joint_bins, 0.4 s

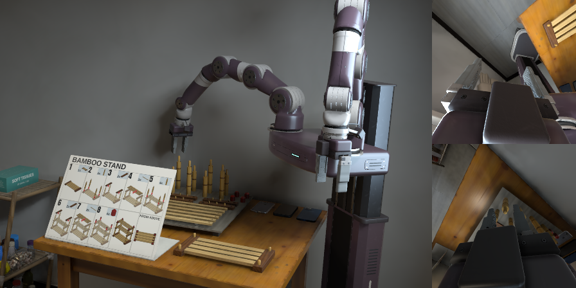R joints 60 61 8 66 -8 35 28, 324 -684 206, 3 -21 -98, -99 -14 0, 40. L joints 51 -1 15 142 0 23 -51, 194 352 332, 0 1 -100, 0 -100 -1, 94. Torso joints 843. Base. Camera 963 1546 695, -34 -92 -19, -94 33 5

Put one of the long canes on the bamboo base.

128 144 131 119 124 118 132 108 128 128 128 128 128 128 128 255 128 128 128 128
